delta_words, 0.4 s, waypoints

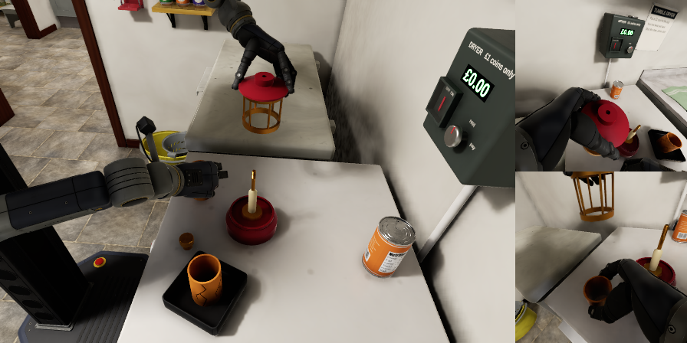R -112 485 535, -14 71 69, 98 0 20, 50, tips 15 13 124, 24 77 125, 6 79 125, -10 41 57, -22 41 51. L 26 288 600, -7 71 -70, -100 -1 9, 96, tips 15 11 123, 20 -106 124, 4 -95 126, -12 -93 122, -27 -93 108. Base. Camera 556, 3 66 75, 100 -5 0

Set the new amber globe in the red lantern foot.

R right 10 up 69 near 8 cw 2 close 15t501518497i499491499m500490498r500502499l501499500 L up 1 close 15t501477504i498513503m501509500r500500500l500499499 B500500500
